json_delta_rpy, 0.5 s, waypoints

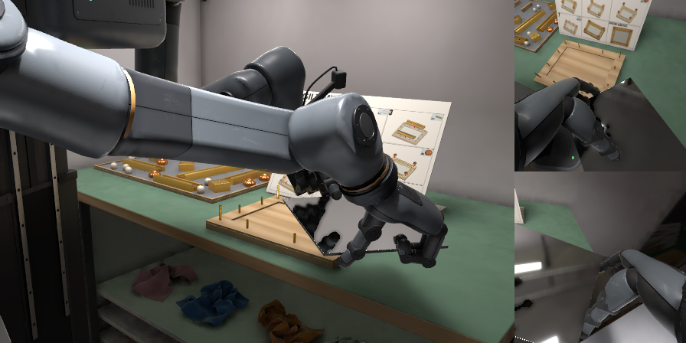R 527 -16 125, -14 28 -95, 91 41 -1, 71, tips 16 -18 119, 28 96 126, 6 43 75, -13 40 67. L 404 150 147, 51 -20 -84, 35 -84 41, 71, tips 17 13 122, 29 -106 123, 6 -43 75, -13 -40 67. Base. Camera 560 -641 393, -32 91 -25, 94 33 1

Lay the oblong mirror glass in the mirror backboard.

{"right": {"position": {"x": -3.7, "y": 5.7, "z": 1.5}, "rotation": {"roll": 0.4, "pitch": 0.0, "yaw": 0.2}, "grip": 0.73, "thumb": {"thumb_x": 4.5, "thumb_y": 0.6, "thumb_z": 0.2}, "index": {"index_x": 0.0, "index_y": -0.8, "index_z": 0.4}, "middle": {"middle_x": 0.0, "middle_y": 0.0, "middle_z": -0.1}, "ring": {"ring_x": 0.0, "ring_y": 0.0, "ring_z": -0.1}}, "left": {"position": {"x": 2.0, "y": -4.3, "z": 0.9}, "rotation": {"roll": -0.4, "pitch": -0.4, "yaw": -0.7}, "grip": 0.58, "thumb": {"thumb_x": 0.0, "thumb_y": -0.3, "thumb_z": 0.1}, "index": {"index_x": -1.8, "index_y": 16.3, "index_z": 4.3}, "middle": {"middle_x": 0.0, "middle_y": 0.0, "middle_z": -0.1}, "ring": {"ring_x": 0.1, "ring_y": 0.2, "ring_z": 0.5}}, "base": {"forward": 0.0, "left": 0.0, "turn_left": 3.2}}
